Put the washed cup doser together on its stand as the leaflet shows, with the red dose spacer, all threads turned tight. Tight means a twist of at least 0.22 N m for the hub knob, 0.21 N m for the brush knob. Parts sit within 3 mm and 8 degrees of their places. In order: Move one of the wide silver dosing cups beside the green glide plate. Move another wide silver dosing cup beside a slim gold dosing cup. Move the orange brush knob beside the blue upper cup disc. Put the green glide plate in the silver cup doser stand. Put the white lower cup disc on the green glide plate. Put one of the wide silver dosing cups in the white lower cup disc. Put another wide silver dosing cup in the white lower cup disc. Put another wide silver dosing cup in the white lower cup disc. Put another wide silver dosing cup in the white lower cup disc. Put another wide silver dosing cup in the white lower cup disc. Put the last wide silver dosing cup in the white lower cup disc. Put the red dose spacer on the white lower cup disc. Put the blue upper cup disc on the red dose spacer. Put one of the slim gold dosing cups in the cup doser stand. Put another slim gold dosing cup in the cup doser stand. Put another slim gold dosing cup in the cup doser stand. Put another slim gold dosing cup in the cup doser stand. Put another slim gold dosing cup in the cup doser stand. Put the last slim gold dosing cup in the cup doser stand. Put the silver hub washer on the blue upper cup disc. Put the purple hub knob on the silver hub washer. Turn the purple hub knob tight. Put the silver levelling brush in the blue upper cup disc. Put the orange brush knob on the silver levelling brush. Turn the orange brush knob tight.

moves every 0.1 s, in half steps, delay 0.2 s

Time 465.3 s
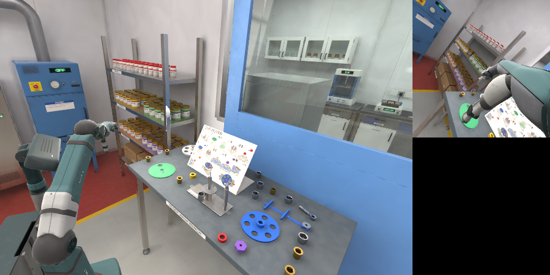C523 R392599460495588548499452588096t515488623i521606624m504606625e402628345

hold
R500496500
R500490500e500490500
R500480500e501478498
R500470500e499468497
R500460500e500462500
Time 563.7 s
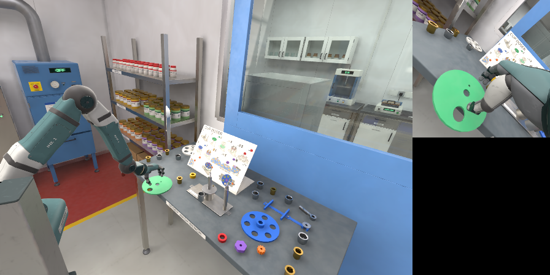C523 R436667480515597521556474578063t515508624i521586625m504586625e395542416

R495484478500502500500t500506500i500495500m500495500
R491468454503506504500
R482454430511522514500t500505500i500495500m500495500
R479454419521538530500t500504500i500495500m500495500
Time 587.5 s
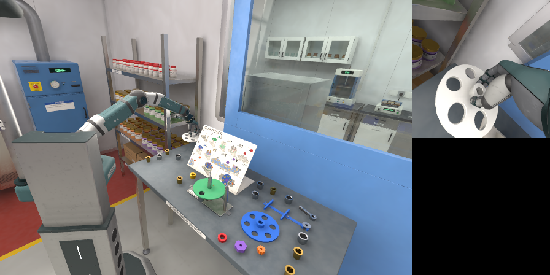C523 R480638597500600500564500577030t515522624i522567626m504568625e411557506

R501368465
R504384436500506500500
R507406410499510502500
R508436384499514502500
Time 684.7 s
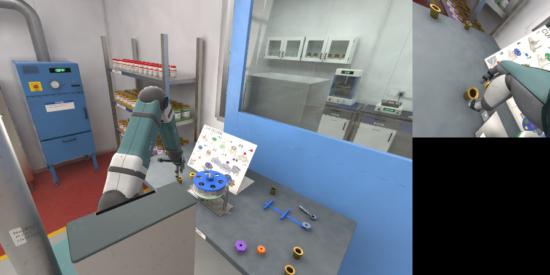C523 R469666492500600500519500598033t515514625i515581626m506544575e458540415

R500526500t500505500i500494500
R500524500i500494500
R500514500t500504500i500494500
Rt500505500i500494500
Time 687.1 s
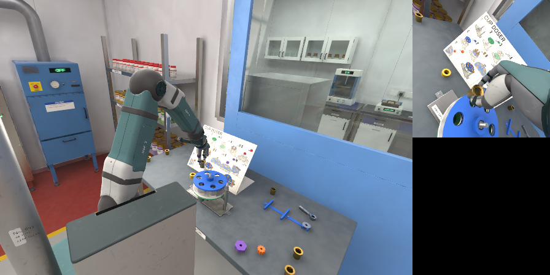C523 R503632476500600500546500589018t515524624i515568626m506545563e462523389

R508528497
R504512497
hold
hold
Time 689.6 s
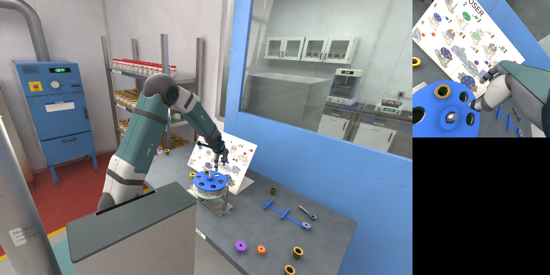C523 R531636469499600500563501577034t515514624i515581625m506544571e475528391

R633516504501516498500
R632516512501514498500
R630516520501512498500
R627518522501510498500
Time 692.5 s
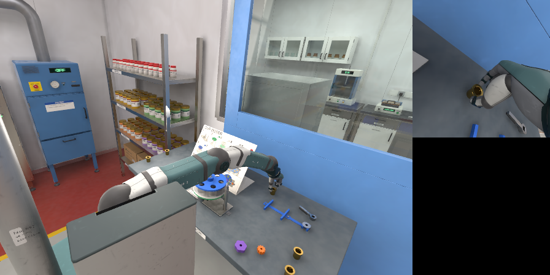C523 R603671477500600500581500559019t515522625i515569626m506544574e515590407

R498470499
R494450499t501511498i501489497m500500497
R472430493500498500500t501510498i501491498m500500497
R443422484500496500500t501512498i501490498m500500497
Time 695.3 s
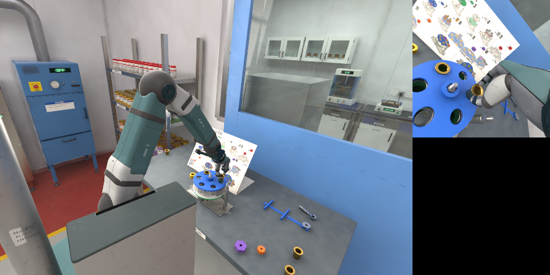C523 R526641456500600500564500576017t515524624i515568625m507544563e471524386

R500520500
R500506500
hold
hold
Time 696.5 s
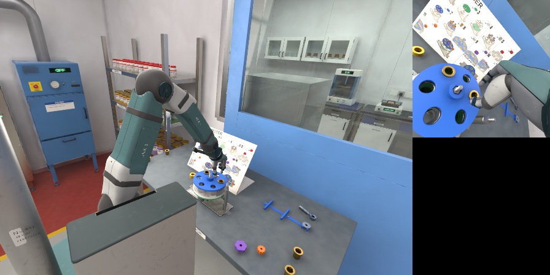C523 R520636458501600500561500580024t515520625i514573626m507544563e468523383

R373534544499470502500t500499500m500500506
R371534547499470502500
R370534554499468502500m500501503
R372534559502468501500i501500500
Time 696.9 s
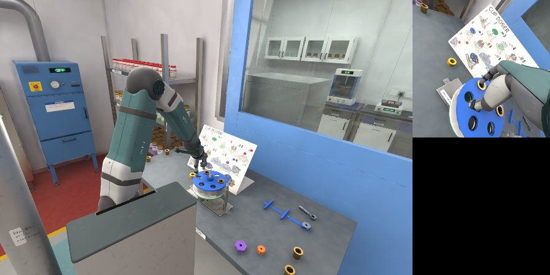C523 R493641468501600499540500591033t515513625i514580626m507543573e460522387

R375534567502470501500
R379532573501472503500
R383530579501474503500
R387530584502474501500
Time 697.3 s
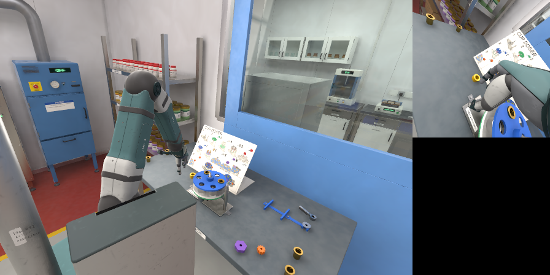C523 R471647479501600500522500598033t515513625i515580626m507544574e456525395

R394530589500476500500
R399528596500480500500
R403526602502482501500
R406526604502484501500
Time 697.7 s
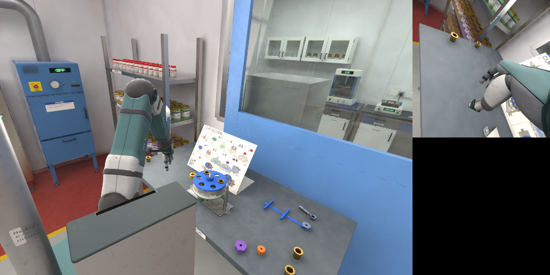C523 R447654500501600499502501600033t515513625i515580626m507544574e448536412

R409526603502486501500
R409526603502486501500
R411524604502488501500
R412524602502488501500
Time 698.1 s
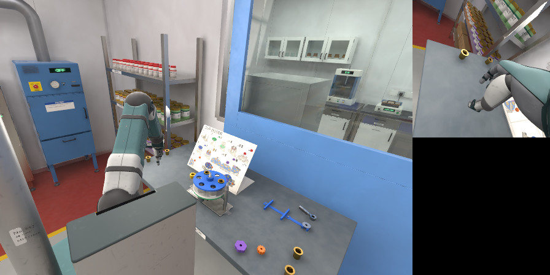C523 R429659521501600499491501600033t515513625i515580626m507544574e441550425

R416524597504490502500
R424524590504492502500
R441518569502494501500
R457514548502494501500
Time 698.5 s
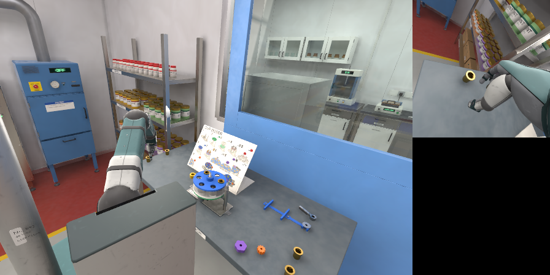C523 R414663540500600499484501599033t515513625i515580626m507544574e435566434

R479506525
hold
R497500501
R498500499502500501500
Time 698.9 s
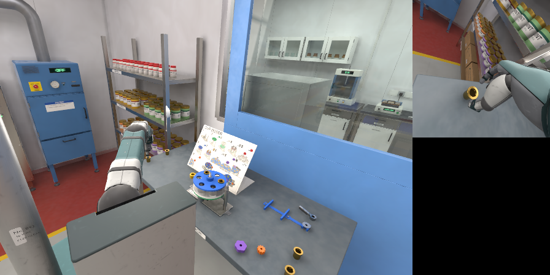C523 R406666548500600499481501598033t515513625i515580626m507544574e431583439

hold
hold
R502512501t501505500i500495500
R501524503
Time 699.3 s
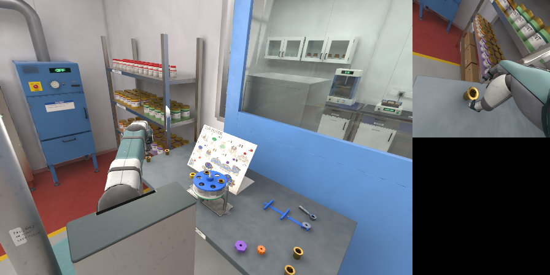C523 R406665548500600500481500598033t515513625i515580626m507544574e431583439

R499528502t500505500i500495500
R500524500t500504500i500494500
Rt500504500i500494500
R500504500t500504500i500494500
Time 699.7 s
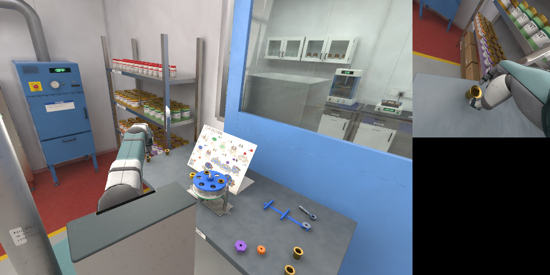C523 R406671549500600500481500598025t515519625i515574626m507544574e431587440

Rt500505500i500494500
R500500500t500505500i500494500
Rt500502499i500497499
Rt500506498i500494498m500500499
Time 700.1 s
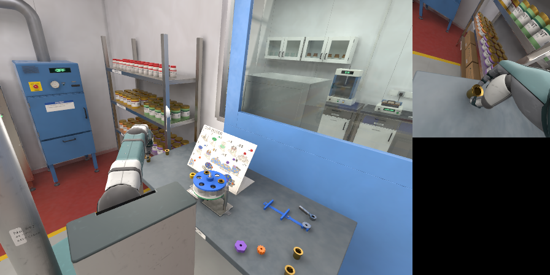C523 R406671549500600500481500598019t515522625i515569626m507544574e431587440

R500496500t500510498i501490497m500500497
R500488500t500511498i501490498
R503466499t501511498i502490498m500500497
R508444493500502500500i502489498m500500497
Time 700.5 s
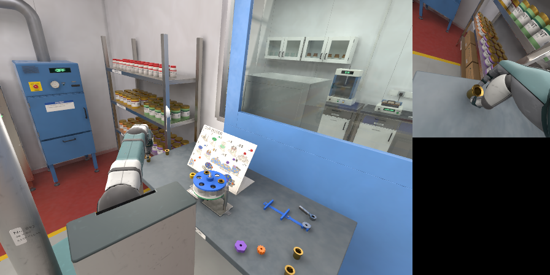C523 R406670549500600500481500598017t515523624i515567625m507544572e431586440

R532430469500504500500m500500497
R562430443500508500500i501489497m500500497
R585440423500510500500
R595456412498512499500t500511498m500500497
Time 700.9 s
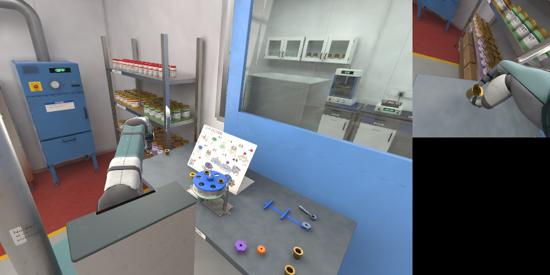C523 R413657543500600501484499599017t516523624i516567626m507544568e434568435

R602464407498514499500
R605466406497516501500m500500497
R605466406497518501500
R604466408496518498500
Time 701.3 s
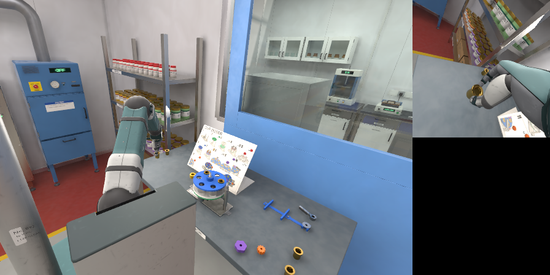C523 R433649523500600501495499600017t515523624i515567625m507544565e443546422

R604466408496518498500m500501498
R606464407498520499500
R606464407498522499500
R606466407498522499500
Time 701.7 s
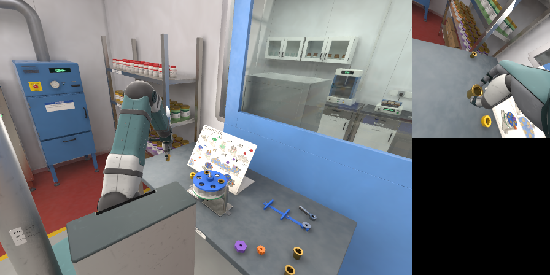C523 R454641504500600501508499600018t515523624i515567625m507545563e450532407

R606466407498524499500
R609466406498526499500
R609464406497528501500
R608468407497528501500
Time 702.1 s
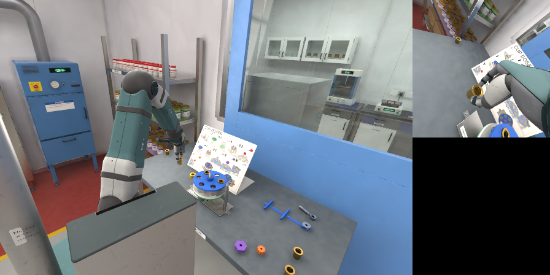C523 R472635487500600501523499597018t515523624i515567625m507545562e454525395

R603486414498528499500
R591508421498524499500
R559532450498516499500
R530544479
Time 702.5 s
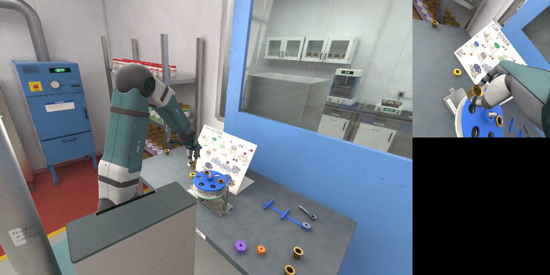C523 R492631468500600501542499591018t515523624i515567625m507545562e456520381

R513532495
R508512497498500499500
hold
hold
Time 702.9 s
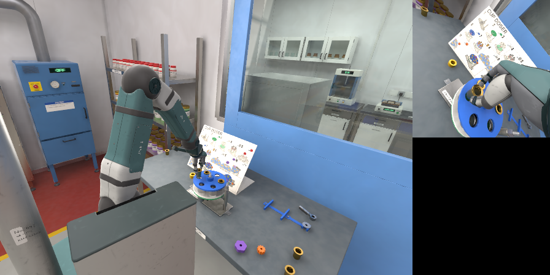C523 R498637464500600500546500589018t515523624i515567625m507545562e460521383

hold
hold
R500500500
hold
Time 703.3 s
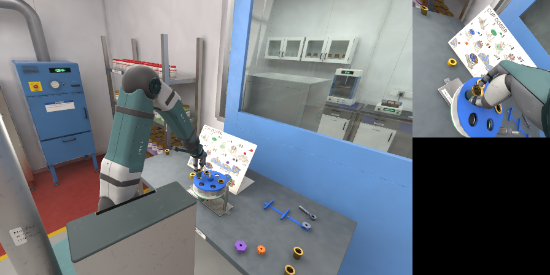C523 R498637463500600500546500589018t515523624i515567625m507545562e460521383

hold
R502502501501504503500
R502506501501506503500
R502518501501504503500
R502528501
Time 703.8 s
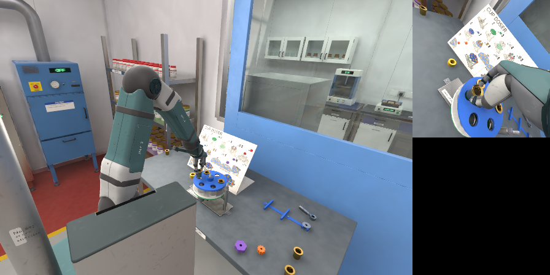C523 R498638464499600500548500588018t515523624i515567625m507545562e460521383

R500532500
R500530500
R500520500
hold
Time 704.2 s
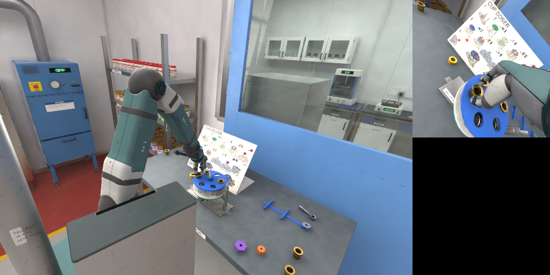C523 R498644464498600500549500587018t515523624i515567625m507545562e462522387

hold
hold
R500496500t500509498i501493498
R500490500t500503500i500497500
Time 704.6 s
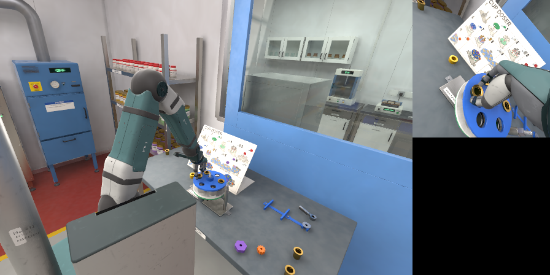C523 R498645464498600501549500587018t515523624i515566625m507545562e463523388

R500474500t500499500i500501500
R500460500t500497500i500503500
R500456500t500495500i500504500
R500460500t500490500i500513500m500499505
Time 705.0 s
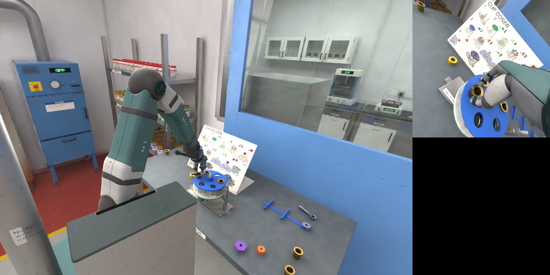C523 R498642464498600501549500587020t515521625i515568626m507545562e462522387

R500476500t500493500i500511500m500499506
R500492500i500507500m500500506
Rm499500506
Rm499500506
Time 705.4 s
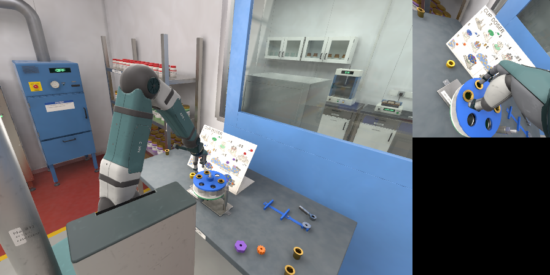C523 R498635464498600501549500587033t515513625i515580626m507544567e459520381

B501500501
B508500505
B522500512
B537501521
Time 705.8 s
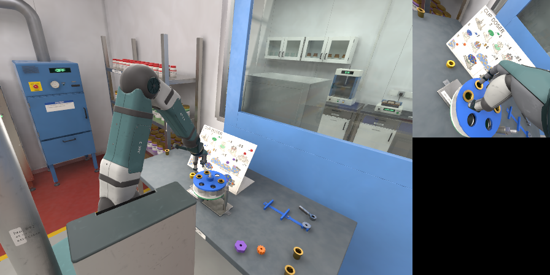C523 R498635464498600501549500587034t515513624i515580626m506544574e458520382

B548501528
R496500503 B556502532
B559502534
B557502532
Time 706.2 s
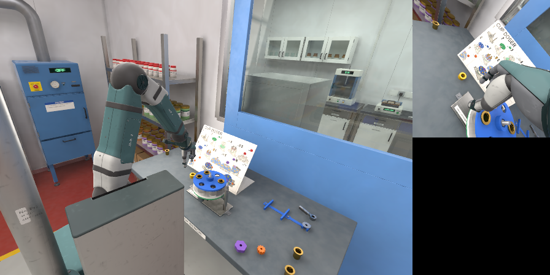C523 R476635482498600500542500591034t515513624i515580626m506544574e443520397

B550501527
B538501521
B524501513
R504498497
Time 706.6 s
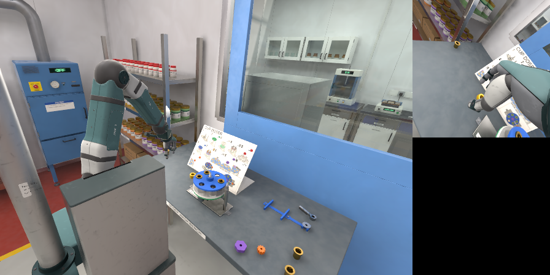C523 R450635500498600500534501594034t515513624i515580626m506544574e425520412

hold
hold
hold
hold
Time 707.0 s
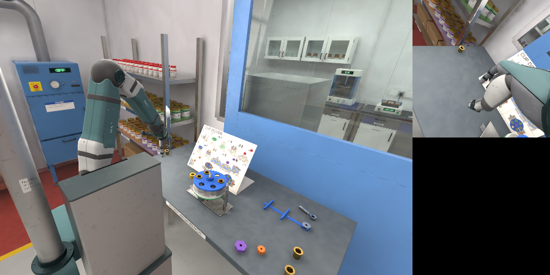C523 R449635501498600500534500594034t515513624i515580626m506544574e423520413

hold
hold
hold
hold
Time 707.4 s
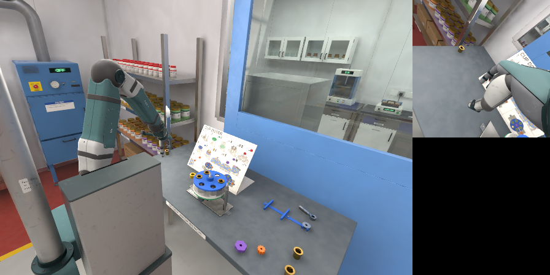C523 R448635501498600500534500594034t515513624i515580626m506544574e423520413

R495510524500498500500
R491520551500494500500
R485534584500490500500
R478544607501488498500
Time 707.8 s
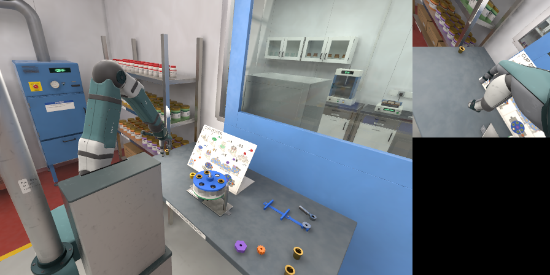C523 R447637506498600500532500595034t515513624i515580626m506544574e424522418

R474550620501488498500
R473550627501488498500
R473550627501488498500
R473550627503490499500
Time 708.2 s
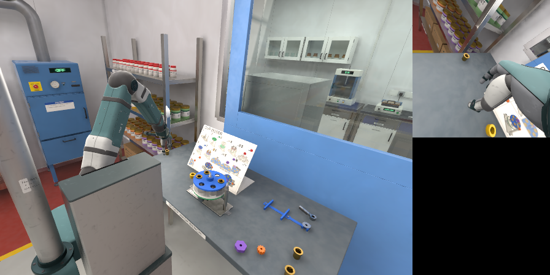C523 R443647530499600499523501597034t515513625i515580626m506544574e426534439

R471552626503490499500
R473552627503492499500
R473548622503492499500
R476544611503494499500
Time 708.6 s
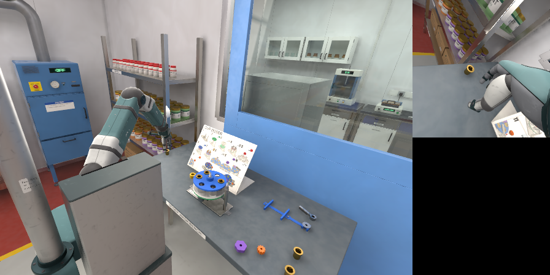C523 R438656554499600499517501599034t515513625i515580626m506544574e426548453

R481534586503494499500
R487524560
R494512532
hold
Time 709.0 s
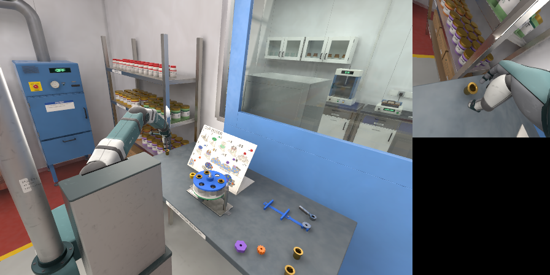C523 R434665576500600498512502599034t515513625i515580626m506544574e425575468

R499498502
hold
R500502500t500505500i500495500
R500512500
